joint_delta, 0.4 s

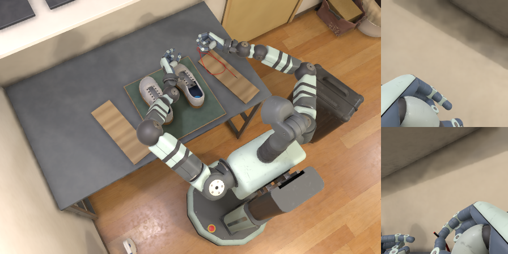R joints 74 50 112 100 12 4 -31, 612 -65 1055, 16 95 -25, 95 -8 30, 0, tips 15 32 91, 16 43 92, 5 37 53, -9 36 47. L joints 122 25 31 103 -31 40 15, 635 28 1037, 42 -90 -11, -90 -41 -14, 9, tips 13 -24 104, 13 -54 105, 5 -37 62, -8 -34 55. Torso joints 640. Base. Camera -35 455 2260, 26 -23 -94, -52 -85 6

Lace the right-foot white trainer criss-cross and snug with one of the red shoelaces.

R498453521501489661622500t501507496i502493496m500500500r500499500 L439454576480502614559499t500500500i500500500m500500500r500500500 B500500500
